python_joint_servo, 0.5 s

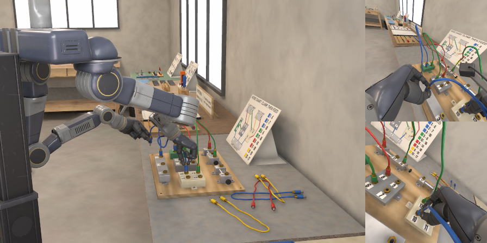R joints 6 67 -98 62 33 -73 104, 595 -32 952, 3 6 -100, 86 -51 0, 0, tips 15 35 125, 16 55 126, 6 44 74, -10 40 66, -22 39 59. L joints 22 0 -29 106 -5 -49 66, 535 135 1034, 49 -54 -68, -74 -67 0, 2, tips 12 -35 124, 16 -59 126, 7 -45 63, -10 -43 55, -22 -42 51. Torso joints 743. Base. Camera -515 -1147 1524, 68 69 -25, 71 -70 -1
right.servo_j([0.105, 1.161, -1.718, 1.074, 0.584, -1.271, 1.817])
right.gripper.move(0.000)
right.move_thumb(0.015, 0.035, 0.125)
right.move_index(0.016, 0.055, 0.126)
right.move_middle(0.006, 0.044, 0.074)
right.move_ring(-0.010, 0.040, 0.066)
right.move_little(-0.022, 0.039, 0.059)
left.servo_j([0.387, -0.001, -0.506, 1.853, -0.089, -0.859, 1.160])
left.gripper.move(0.002)
left.move_thumb(0.012, -0.035, 0.124)
left.move_index(0.016, -0.059, 0.126)
left.move_middle(0.007, -0.045, 0.063)
left.move_ring(-0.010, -0.043, 0.055)
left.move_little(-0.022, -0.042, 0.051)
torso.move(0.743)
base.move(0.000, 0.000, 0.000)

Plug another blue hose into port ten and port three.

right.servo_j([0.099, 1.142, -1.722, 1.051, 0.571, -1.252, 1.821])
right.move_thumb(0.016, 0.049, 0.120)
right.move_index(0.018, 0.040, 0.120)
right.move_middle(0.006, 0.044, 0.068)
right.move_ring(-0.010, 0.040, 0.061)
right.move_little(-0.020, 0.040, 0.056)
left.servo_j([0.386, 0.002, -0.506, 1.849, -0.089, -0.859, 1.162])
left.gripper.move(0.000)
left.move_thumb(0.017, -0.052, 0.119)
left.move_index(0.018, -0.044, 0.120)
left.move_ring(-0.010, -0.043, 0.056)
left.move_little(-0.021, -0.041, 0.051)
